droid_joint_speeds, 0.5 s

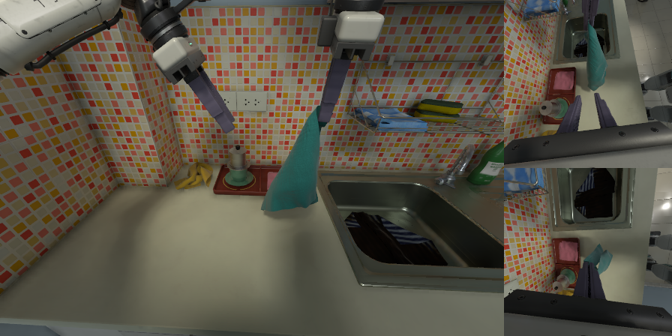R joints 131 17 -101 60 -66 101 -38, 548 -129 351, 25 0 -97, -95 17 -24, 2. L joints 116 27 -83 64 -61 90 -39, 554 78 330, 15 -48 -87, -99 -13 -10, 32. Torso joints 361. Base. Head 3 31. Camera 160 4 453, 85 4 -52, 5 -100 0

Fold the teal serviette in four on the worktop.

[0.00, 0.00, 0.00, 0.00, 0.00, 0.00, 0.00, 0.98, 0.00, 0.00, 0.00, 0.00, 0.00, 0.00, 0.00, 0.75, 0.000, 0.000, 0.000, 0.000, 0.00, 0.00]
